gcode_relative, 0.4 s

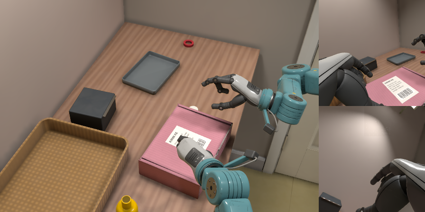R 605 -57 186, 85 17 -50, 52 -12 85, 39, tips 15 10 124, 15 84 125, 7 43 74. L 567 157 180, 9 -61 -79, -95 19 -26, 47, tips 15 -4 125, 15 -89 125, 6 -44 75. Base. Camera 392 783 960, 29 -66 -69, -91 -42 1

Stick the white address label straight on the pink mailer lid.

M2
